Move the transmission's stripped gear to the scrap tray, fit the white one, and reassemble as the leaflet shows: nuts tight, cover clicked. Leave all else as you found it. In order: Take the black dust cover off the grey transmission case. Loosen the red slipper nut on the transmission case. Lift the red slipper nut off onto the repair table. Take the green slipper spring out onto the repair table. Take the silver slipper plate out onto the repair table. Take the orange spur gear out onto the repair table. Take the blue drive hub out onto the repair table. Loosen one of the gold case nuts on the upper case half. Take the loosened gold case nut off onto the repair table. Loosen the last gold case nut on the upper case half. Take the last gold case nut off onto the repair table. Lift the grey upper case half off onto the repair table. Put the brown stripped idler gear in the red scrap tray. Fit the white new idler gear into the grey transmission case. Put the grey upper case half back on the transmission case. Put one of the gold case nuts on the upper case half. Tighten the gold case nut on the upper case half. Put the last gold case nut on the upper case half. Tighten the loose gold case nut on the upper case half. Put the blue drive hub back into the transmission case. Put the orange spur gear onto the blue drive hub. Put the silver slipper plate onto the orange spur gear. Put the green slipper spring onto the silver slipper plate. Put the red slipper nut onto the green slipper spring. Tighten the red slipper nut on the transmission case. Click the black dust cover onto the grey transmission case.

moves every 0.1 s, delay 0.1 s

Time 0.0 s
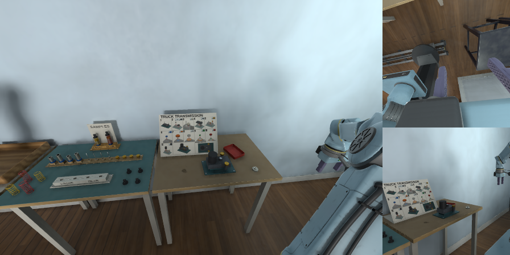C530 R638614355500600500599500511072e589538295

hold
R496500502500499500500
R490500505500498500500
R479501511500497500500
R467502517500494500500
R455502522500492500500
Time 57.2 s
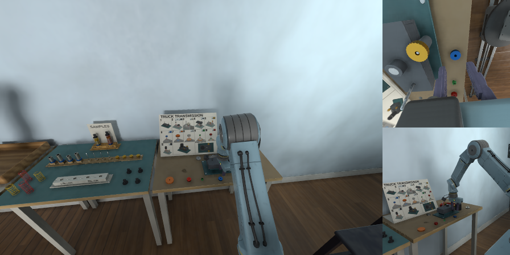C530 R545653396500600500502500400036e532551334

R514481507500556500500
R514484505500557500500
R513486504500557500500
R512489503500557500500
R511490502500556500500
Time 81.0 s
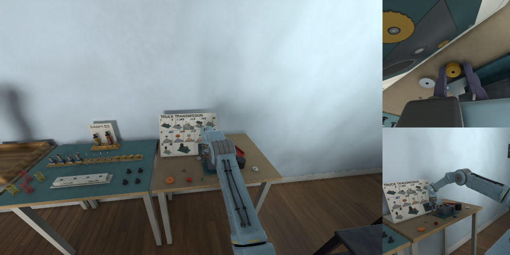C530 R526670435500600500595500469031e531591359

R499495500500500500506
R497489501
R498478502500505500500
R502468501500515500500
R509464501500529500500
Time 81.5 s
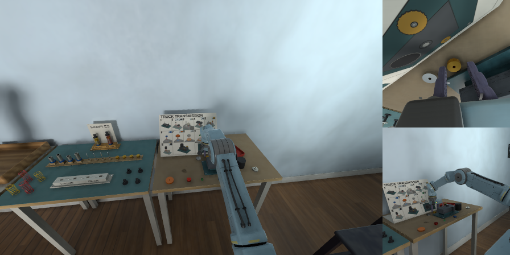C530 R526663436500600500593500463037e530587357

R515467501500543500500
R519474501500552500500
R520479499500555501500
R521485498500556501500
R522489497499556500500
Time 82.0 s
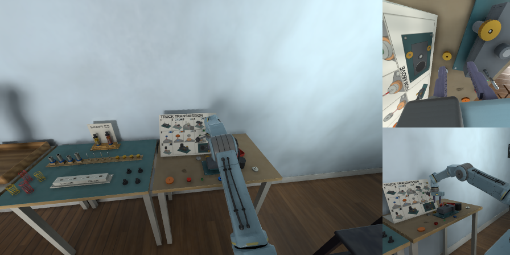C530 R535648436500600500531501405037e531582355

R522491495499554500500
R522494493500554500500
R521495491500555500500
R519497490500555500500
R519499489500555500500
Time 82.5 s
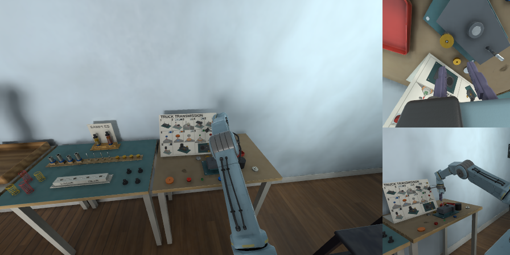C530 R546644432500600500434500425037e530578353

R519501488500555500500
R516506488500554500500
R514511488500552500500
R510516490500540500500
R506519494500523499500
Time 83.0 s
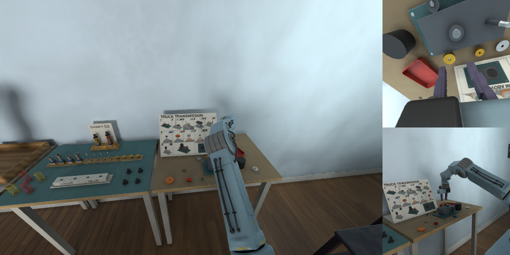C530 R555648426500600500402500519037e525578352

R501518498500509499500
R498513500
R497508501500500500463
R497503501
R498501501
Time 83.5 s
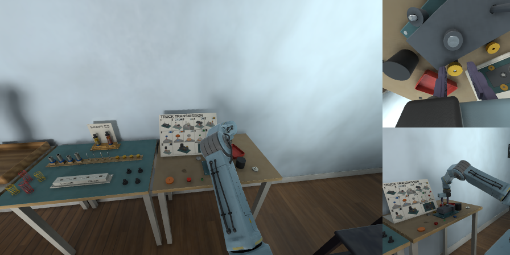C530 R555654426500600500404500527029e523581353

R499500500
hold
hold
hold
hold
R500500501500488500500
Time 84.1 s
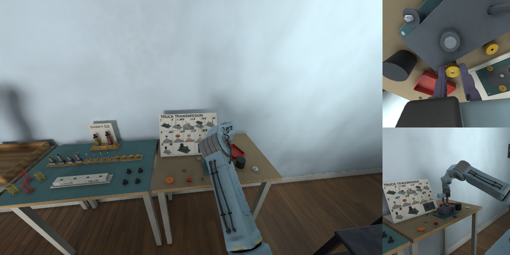C530 R554654426500600500404500527023e523581353

R501500502500474500500
R500500504500459500500
R500500505500448500500
R498500505500442500500
R497500505500441500500
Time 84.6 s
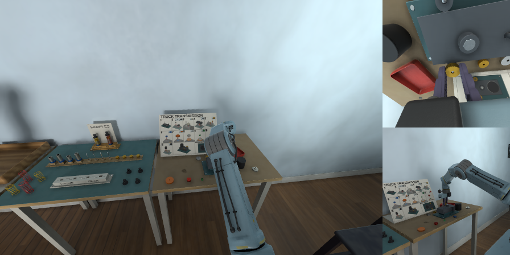C530 R554654428500600500413500450023e530578354

R496500504500441500500
R495500503500440500500
R495500502500441500500
R494500501500441500500
R494500500500441500500
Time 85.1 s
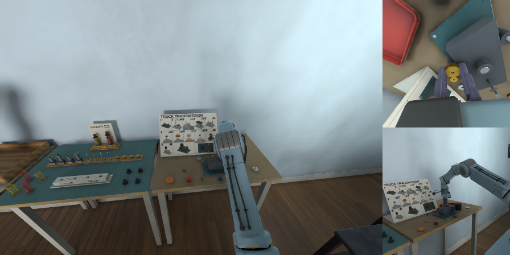C530 R552654429500600500495500400023e537576353

R495500499500441500500
R495500497500441500500
R496500497500441500500
R497500496500441500500
R498500495500441500500
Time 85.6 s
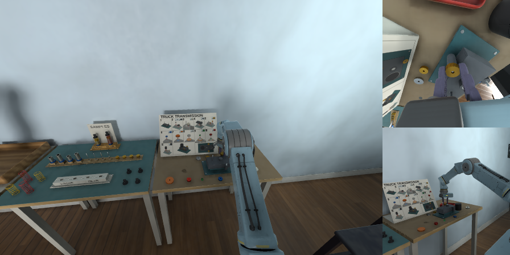C530 R549654428500600500587500451023e544573352

R499500495500442500500
R500500495500443500500
R501500495500444500500
R502500495500444500500
R503500496500445500500
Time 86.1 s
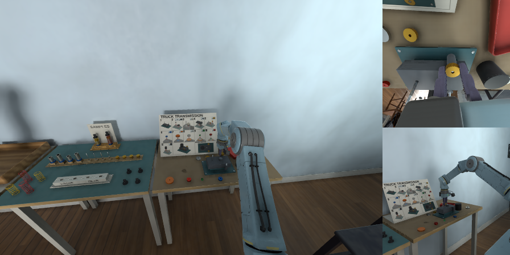C530 R549654425500600500585500553023e552571350

R504500497500446500500
R504500498500446500500
R505500499500446500500
R505500500500450501500
R504500500500459501500
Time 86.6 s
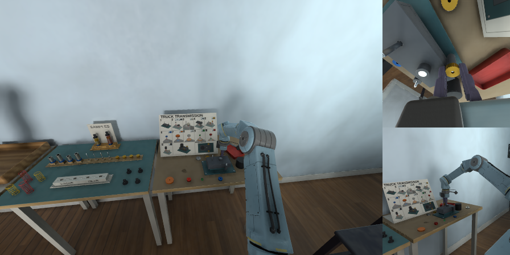C530 R552654424501600500500500600023e560571349

R503500501500469501500
R502500501500480500500
R501500500500488500500
R500500500
hold
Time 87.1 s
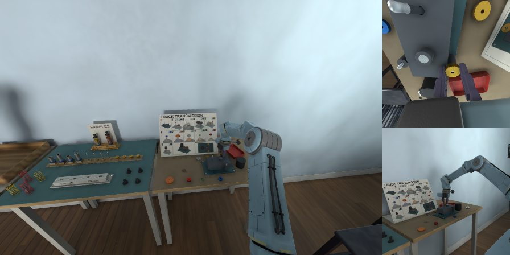C530 R553654424500600500458500591023e563572349

hold
R499500498500514500510
R498499496500529500500
R496499496500541500500
R494500498500549500500
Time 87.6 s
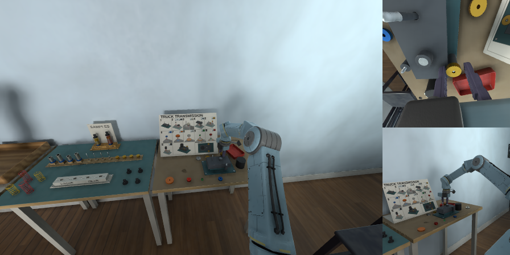C530 R552654423500600500494500600033e560570349

R493500501500553500500
R493500503500554500500
R494500505500554500500
R495500505500555500500
R496500506500556500500
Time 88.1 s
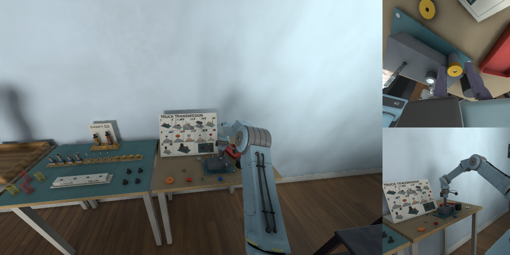C530 R549654424500600500581500558033e551570350

R497500507500556500500
R498500508500557500500e488507505
R500500508500556500500
R503500507500556500500
R503501507500556500500
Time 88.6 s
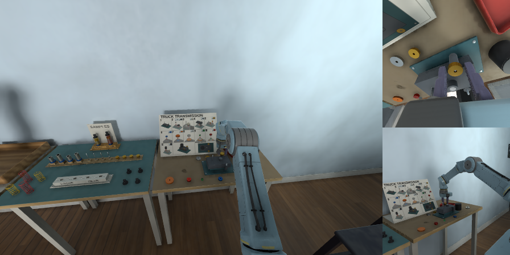C530 R548654428500600500595500468033e544574352

R504500506500556500500
R506500504499555500500
R507500503500556500500
R507501502500557500500
R508500500500556500500
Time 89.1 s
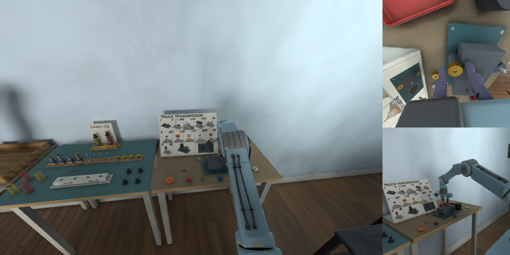C530 R551654430500600500519500402033e538578354

R508500499500556500500
R507500497500556500500
R506500496500556500500
R505500495500548500500
R502500495500538500467
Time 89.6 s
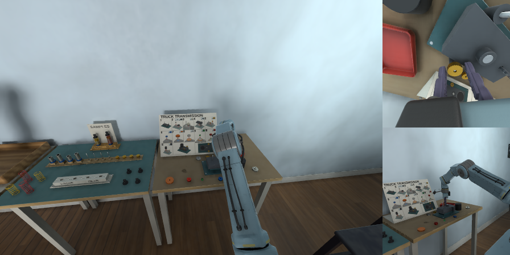C530 R555654429500600500424500435033e532579354

R499500497501522500500
R498500498
R499500500500492500500
R499500501500478500500
R498500502500463500500
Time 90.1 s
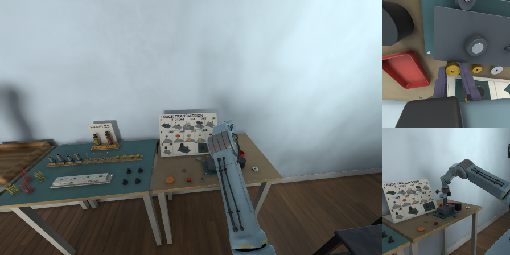C530 R554654428500600500414500449023e531578354

R497500503500452500500
R496500503500446500500
R495500502500444500500
R495500501500444500500
R495500500500445500500
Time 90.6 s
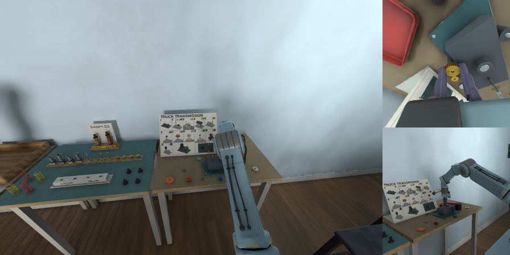C530 R552654429500600500500500400023e537576353

R495500499500445500500
R496500498500444500500
R496500497500444500500
R497500496500445500500
R498500496500444500500
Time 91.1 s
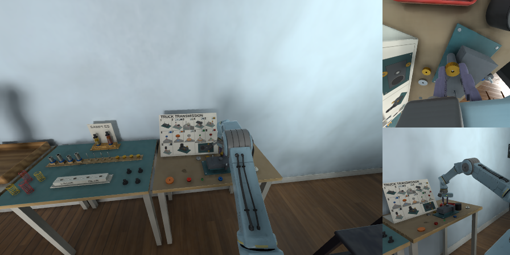C530 R549654428500600500580500440023e543574352

R499500495500444500500
R500500495500444500500
R501500495500445500500
R502500496500444500500
R503500496500444500500
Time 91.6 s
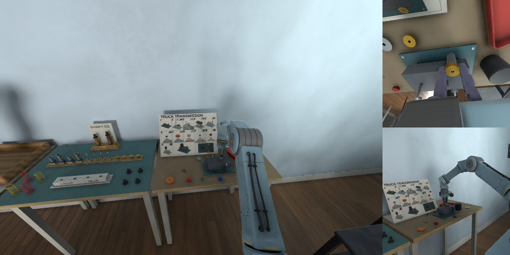C530 R549654425500600499592500540023e551571350

R504500497500445500500
R504500498500445500500
R505500499500446501500
R505500499500447501500
R504500500500453501500
